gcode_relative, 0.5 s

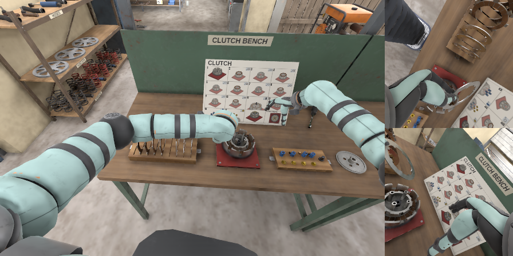R 643 -233 217, 0 0 -100, 83 56 0, 81, tips 13 -10 103, 18 89 104, 3 90 105. L 541 -9 203, 93 -8 -35, 35 -2 94, 0, tips 13 -36 104, 14 -46 105, 6 -38 52. Base. Head 11 47. Camera 75 13 703, 66 13 -74, 19 -98 0

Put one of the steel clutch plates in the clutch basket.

T2 G91 G1 X2.9 Y-45.7 Z-34.1 A-1.4 B-15.4 C-21.9 S0.2
